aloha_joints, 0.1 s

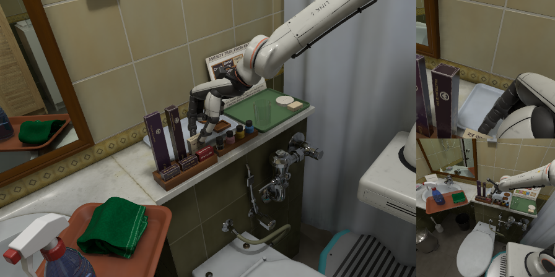R joints -38 7 117 136 -19 -79, 568 383 83, 9 42 -90, 99 -13 4, 4, tips 22 47 176, 23 82 178, 9 64 89, -14 61 80, -31 59 72. Torso joints 390. Base. Camera -34 878 577, 63 -55 -55, -71 -69 -12
[-0.663, 0.126, 2.049, 2.368, -0.326, -1.373, 0.03, 0.022, 0.047, 0.176, 0.023, 0.082, 0.178, 0.009, 0.064, 0.089, -0.014, 0.061, 0.080, -0.031, 0.059, 0.072, 0.390, 0.000, 0.000, 0.000]

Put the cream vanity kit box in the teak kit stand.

[-0.664, 0.133, 2.055, 2.332, -0.317, -1.340, 0.00, 0.023, 0.055, 0.174, 0.023, 0.075, 0.176, 0.009, 0.064, 0.089, -0.014, 0.061, 0.079, -0.030, 0.059, 0.073, 0.390, 0.000, 0.000, 0.000]
